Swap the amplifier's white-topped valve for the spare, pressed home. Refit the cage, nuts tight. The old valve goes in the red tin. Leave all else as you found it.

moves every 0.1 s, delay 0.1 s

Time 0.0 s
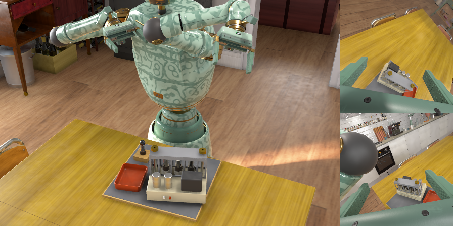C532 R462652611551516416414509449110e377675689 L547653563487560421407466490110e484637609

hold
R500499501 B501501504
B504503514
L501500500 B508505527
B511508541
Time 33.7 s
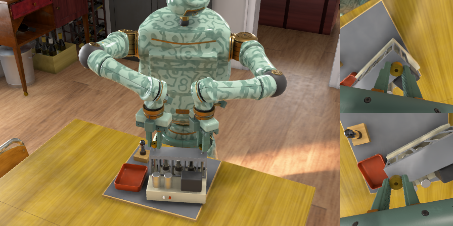C532 R484714545500600500592500462023e428652592 L524714542500600500543500410023e588672577

R503497529500517500500 L512506542501509500500
R503505535500518500500 L513514544501509500500
R503511536500518500500 L514525538501509500500
R503515534501518500500 L515535530501509500500
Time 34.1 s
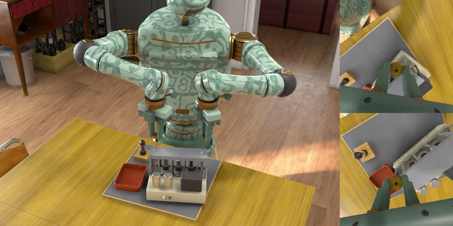C532 R485715558500600499580499439023e422652594 L529718559500600499531499405023e599678580

R502520530501518500500 L515541522501509500500
R502525526501518500500 L513544517501508499500
R502529523501518500500 L510546512500508499500
R501531520500518500500 L506546507500508500500
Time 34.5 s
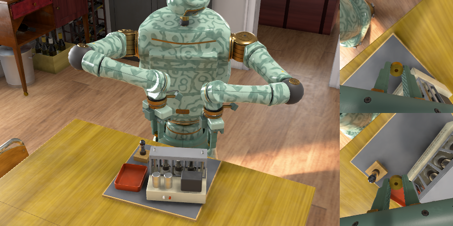C532 R486724570500600500560500420023e418659594 L535736568500600500518500402023e605689585

R501533518500518500500 L503540503500507501500
R501534515500518500500 L501532502500505500500
R501535510500518500500 L500522501500503500500
R501536506500518500500 L500514501
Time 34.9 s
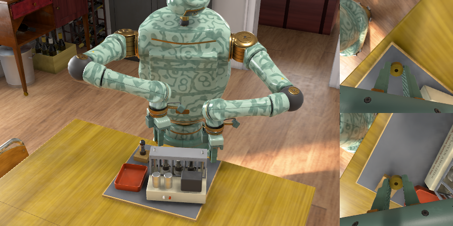C532 R486739577500600501536500407023e418669593 L536753569500600501509501400023e606696588

R500532503500516500500e500527500 L500506500
R500526501499512500500
R500519500499507500500
R500514500500503500517 L500502500500500500517
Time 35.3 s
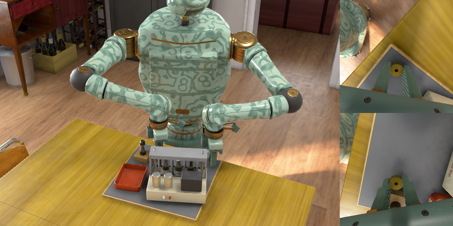C532 R486753578500600500516500401023e418679593 L536755569500600500508500400023e606697588

R499507500
hold
R500499501
hold
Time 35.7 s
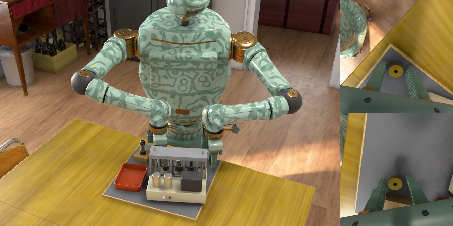C532 R486755578500600501514501401040e418680593 L536755569500600501508501400040e606698588

hold
hold
R501489500499503498500 L500489501500501501500
R501475500498506496500 L499478501500502502500
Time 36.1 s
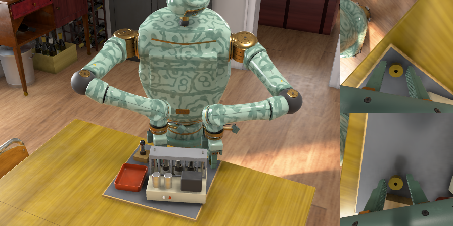C532 R487754578501600500513500401040e418680594 L536754569499600501508501400040e606697588

R501461499496509493500 L499466501500502504500
R500452497496512491500 L498456500500503505500
R493449492496514490500 L496451499500503506500
R484450487496515490500 L493450497500503506536
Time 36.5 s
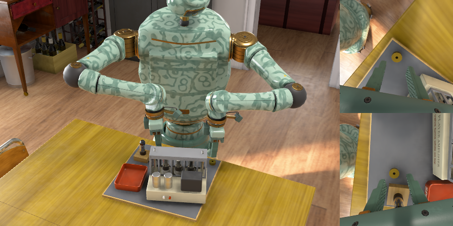C532 R486734576513599493495493400040e409672598 L535736569492600500504500400040e609689587

R476456482496514490500 L488451492500503506500
R473462480496513491500 L483454488500504506500
R477472483497510493500 L475462481500504506500
R484481488498507495500 L468472476500504507500
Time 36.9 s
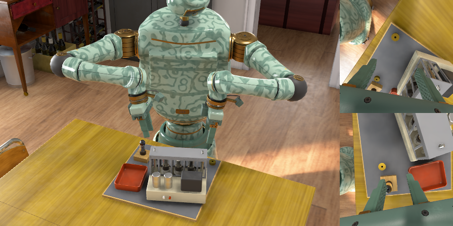C532 R475718568524596484476490404040e397668608 L528717563483599501498500400076e604680583

R492490494 L463487471500504507500
R498497498499501500500 L461498469500503506500
L461504469499503506500
L464505471499503506500
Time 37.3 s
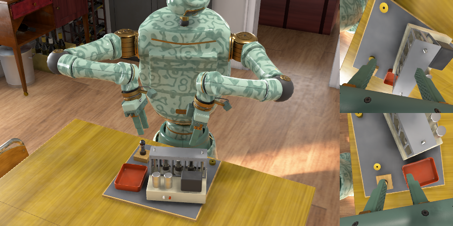C532 R473715566525595482472489405040e395668609 L511714550474597503492501400076e589679577

L472504478499502505500
R500499501 L482502485499501503500
L491501492
hold
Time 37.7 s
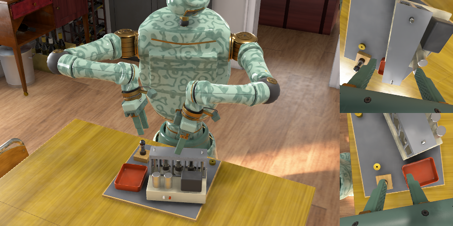C532 R473715566525595482472489405040e395668609 L502715543470595503490500401076e580680576

hold
hold
hold
L501510501500501501500
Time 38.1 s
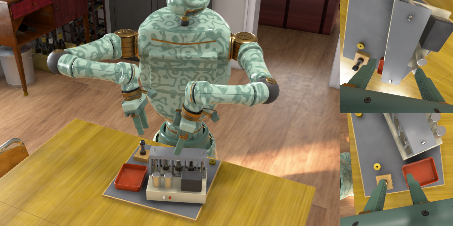C532 R473715566525595482472489405040e395668610 L502715543470595503490500400076e580680576

L502521501
L502524500
L501520500
L501512501
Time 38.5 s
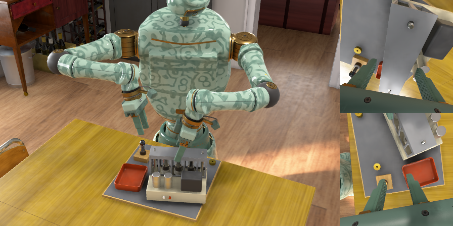C532 R473715566525595482472489405040e395668609 L503724543469595503489500401076e581686577

L501504501
hold
L500499501500500500464
hold
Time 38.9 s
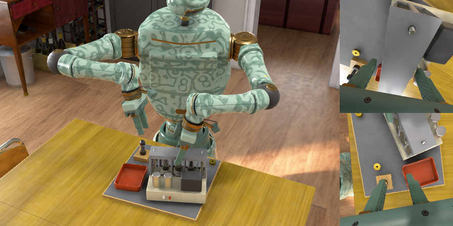C532 R473715566525595482472489405040e395668609 L503725543469595503489500401064e582686577

hold
hold
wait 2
L500491500
L500482501
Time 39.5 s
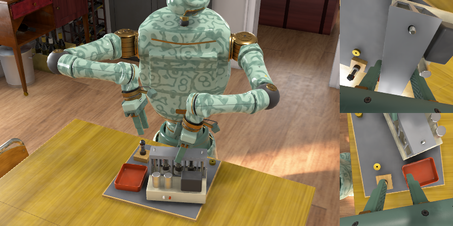C532 R473715566525595482472489405040e395668609 L503724543469595503489500401053e581686577

L500470501
L500459501
L500450501
L500447504
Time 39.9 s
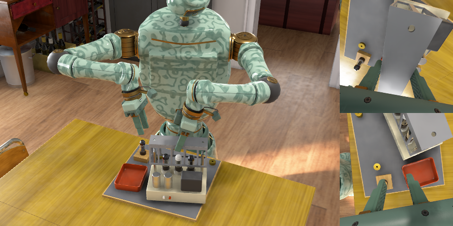C532 R473715566525595482472489405040e395668609 L503708543469595503489500401053e580676576

L501458518
L503475534
L505500541
L504522540e515528503
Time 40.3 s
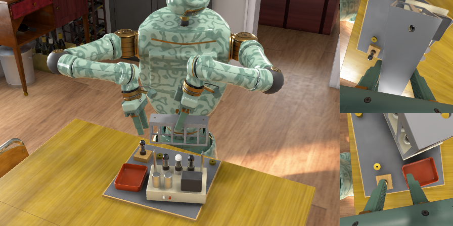C532 R473715566525595482472489405040e395668610 L504697555469595502489499401053e585671576

L503542528e512537504
L501552514
L501556508
L501554506
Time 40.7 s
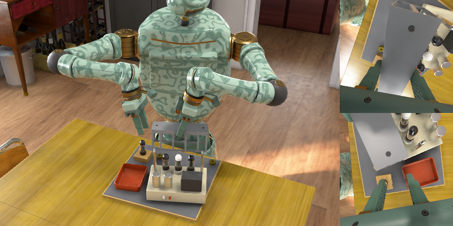C532 R473715566525595482472489405040e395668610 L505718563469595503489500401053e589687579

L501548504
L501540502
L501528501
L500518500500500500519
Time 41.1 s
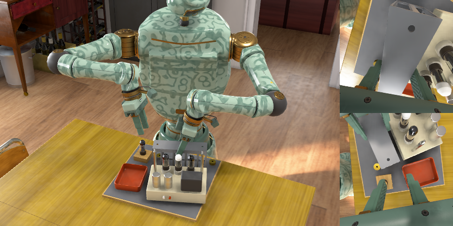C532 R473715566525595482472489405040e395668610 L505736564469595503489500401053e590698582

L500508500
hold
hold
L500498501
L500491501499499501500
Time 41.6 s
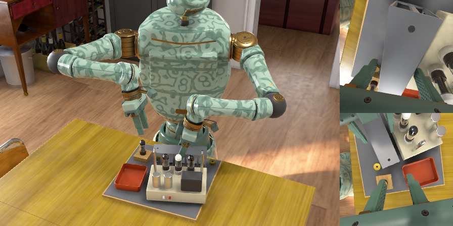C532 R473715566525595482472489405040e395668610 L505738564469595503489500401072e590699582

L500481500499498502500
L499469497499497503500
R501499499 L498461493499496504460
R506498493501500500500 L500461483499495505460
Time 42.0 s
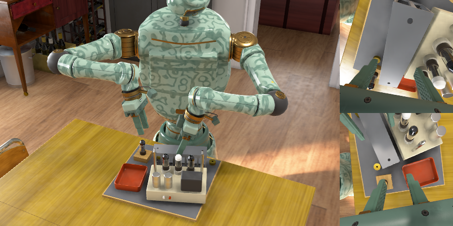C532 R473715566525595482472489405040e395668609 L504726562465593500494498400064e591694581

R513496486502500499500 L502466473499494506460
R523494477502499499500 L505479462499494506474
R530494470502499499500 L508491455499494505500
R536497468503500498500 L512499453498494505500
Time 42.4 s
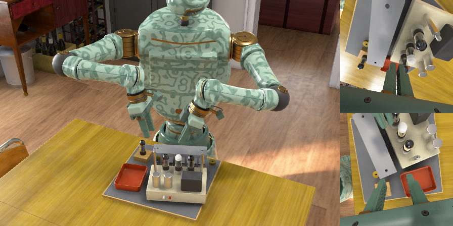C532 R482713557526595486473493404040e405667601 L506717547457590496503497400004e591690580

R540501470503500498500 L515504456498495505500
R541505474503499498500 L521510464498495505500
R539507477502499498500 L525514472498495505500
R531506483501500499500 L522513482498496504500
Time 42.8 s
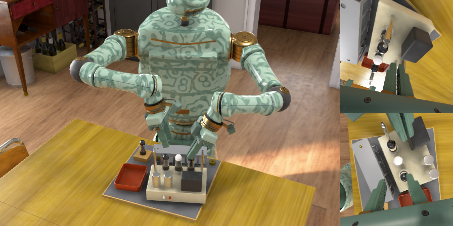C532 R500715545529595491474499403040e424668591 L515721530451587491510495401004e594692581

R520503489501500499500 L516509490499497502500
R510501495 L508505496
hold
hold
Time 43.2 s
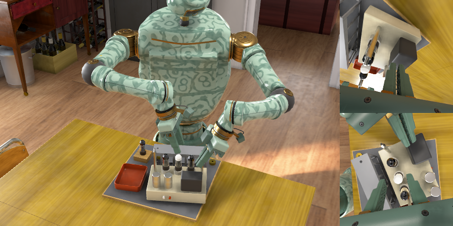C532 R505716542530595493474501403040e430668589 L519723527450586489513495401004e597694583

hold
R499509501 L491502501500500498500
R499519501499500500500 L482506501500500495500
R498527501 L476509501501500493500
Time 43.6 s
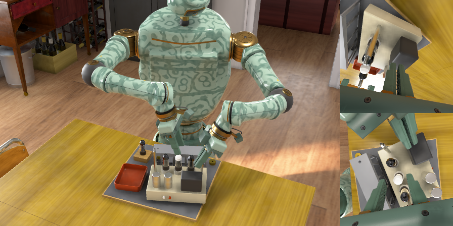C532 R505721542530595492474500403040e430671589 L516725528453587489513495401004e593694581

R499529501 L476510501501499493500
R500526501 L484512502501499496500
R500520501 L494512502
R501511501 L499512502
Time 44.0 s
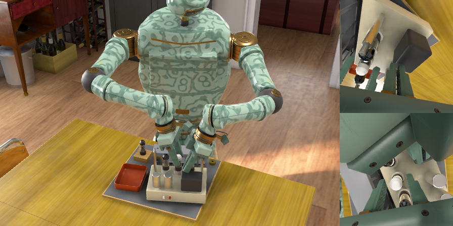C532 R505732542530595492474500403040e429677589 L509729528458590490513495401004e586693579

L500517503
L500518503
hold
R500500499500500500460
